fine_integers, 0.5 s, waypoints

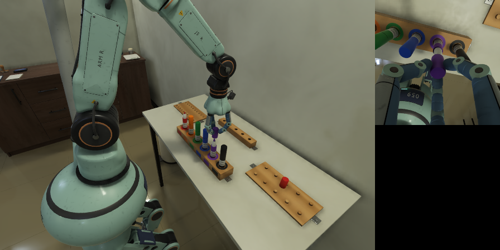R 357 -63 184, 0 0 -100, -26 -96 0, 18, tips 0 -17 146, 16 9 146, -14 8 146. Base. Camera -7 -508 609, 39 72 -58, 87 -49 -2
35708,-6326,18398,-31126,4157,19,1849,0,-1747,14560,1567,922,14598,-1399,793,14576,0,0,0

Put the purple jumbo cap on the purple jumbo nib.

35555,-6458,15773,-31123,4155,27,387,0,-649,13967,-101,78,13699,52,-50,13709,-1,15,0
